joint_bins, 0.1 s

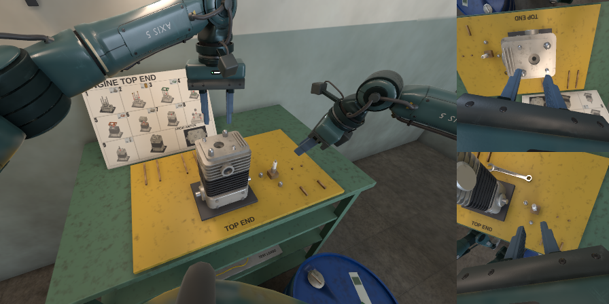R joints 85 69 -83 111 -89 66 -3, 487 -257 177, 33 33 -88, 71 -71 1, 28. L joints 101 0 -81 59 -82 105 -122, 501 -34 276, -6 1 -100, 6 100 0, 40. Torso joints 377. Base. Head -7 41. Camera 113 -11 512, 75 -9 -66, -12 -99 0

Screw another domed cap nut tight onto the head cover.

129 114 126 115 130 136 120 64 134 138 124 138 144 127 151 92 128 128 128 128 128 128
